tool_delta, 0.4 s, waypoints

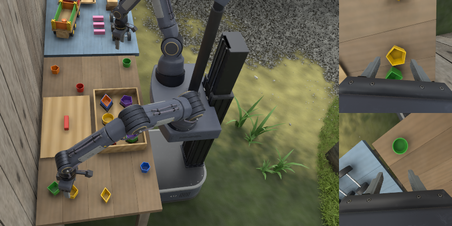R -100 1308 1489, 0 100 0, -31 0 -95, 59. L -230 1371 613, 0 100 0, -12 0 -99, 71. Base. Camera 1439, 11 79 61, 99 -14 0

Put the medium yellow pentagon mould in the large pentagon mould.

R500500500500499501500 L500500524500500500500 B500499500
